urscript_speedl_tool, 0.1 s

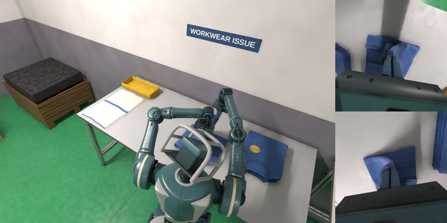R 357 912 1000, -6 100 5, 81 8 -58, 3. L 212 910 800, -6 100 4, -82 -7 57, 4. Base. Camera 1923, 0 66 75, 100 0 0

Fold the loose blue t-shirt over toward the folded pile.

speedl(in_tool([-0.004, 0.069, 0.077, 0.16, 0.02, -0.01]), a=5) # right
rq_move(255) # right
speedl(in_tool([0.002, -0.077, 0.076, -0.17, -0.04, -0.01]), a=5) # left
rq_move(255) # left
set_base([0.000, 0.000, 0.00])
